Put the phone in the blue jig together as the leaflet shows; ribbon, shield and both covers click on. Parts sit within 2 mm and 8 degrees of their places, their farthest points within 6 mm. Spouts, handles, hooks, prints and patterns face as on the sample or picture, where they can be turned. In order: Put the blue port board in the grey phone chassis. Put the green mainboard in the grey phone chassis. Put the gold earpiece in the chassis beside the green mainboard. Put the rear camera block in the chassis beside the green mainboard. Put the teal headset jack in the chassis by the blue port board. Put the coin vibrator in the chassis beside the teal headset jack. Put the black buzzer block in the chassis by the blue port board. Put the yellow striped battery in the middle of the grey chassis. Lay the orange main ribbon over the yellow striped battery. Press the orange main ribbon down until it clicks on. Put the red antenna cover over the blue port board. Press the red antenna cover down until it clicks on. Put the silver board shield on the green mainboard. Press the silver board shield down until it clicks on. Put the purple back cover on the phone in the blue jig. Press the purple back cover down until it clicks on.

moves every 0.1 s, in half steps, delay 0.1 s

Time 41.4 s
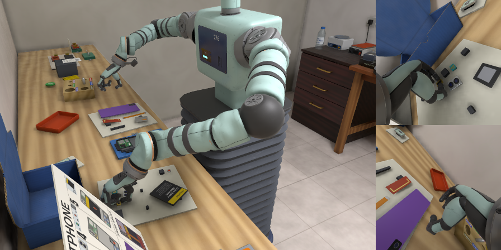C530 R418621545500600500411500455025t513513591i514564592m505537562e465573625 L453646400500600500595500532003t515472590i515449591m505464562e539570384

Lt500504500i501504500
Lt500500499i500501499
Lt500497498i500502498m500500498
Lm500500497
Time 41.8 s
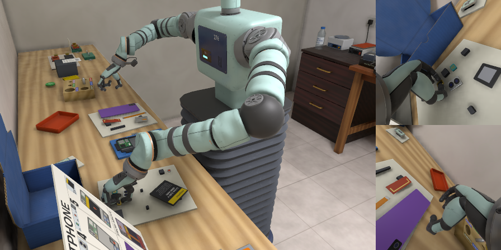C530 R418621545500600500411500455025t513513591i514564592m505537562e465573625 L453646400500600500595500532003t515473590i516452591m505463562e539570384

Li500503499
Lm500500497
Lm500500497
hold
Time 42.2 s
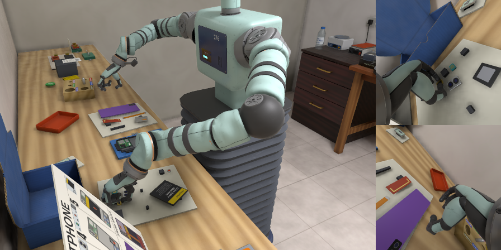C530 R418621545500600500411500455025t513513591i514564592m505537562e465573625 L453646400500600500595500532002t515472590i515451591m505463559e539570384

Lm500500497
hold
hold
L502482501m500499498
L501462507
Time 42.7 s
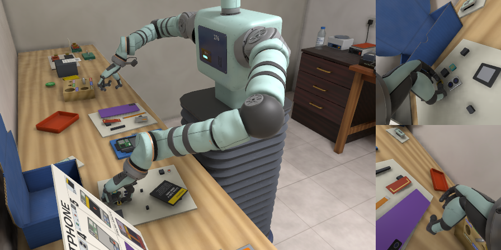C530 R418621545500600500411500455025t513513591i514564592m505537562e465573625 L453646400500600500595500532002t515472590i515451591m505463556e539570384

L500452531
L500452558500498500500
L499466582500494500500
L497482599500494500500
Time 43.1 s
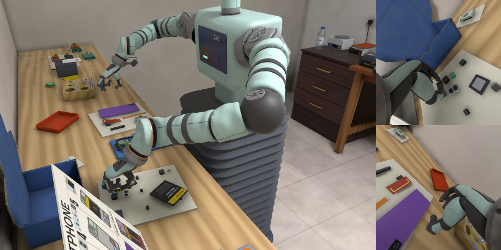C530 R418621545500600500411500455025t513513591i514564592m505537562e465573625 L453637406500600500595500532002t515472590i515452591m505462554e538567384

L499494605500494500500e446522522
L499498605500494500500
L498498606500494500500
L499498605500492500500
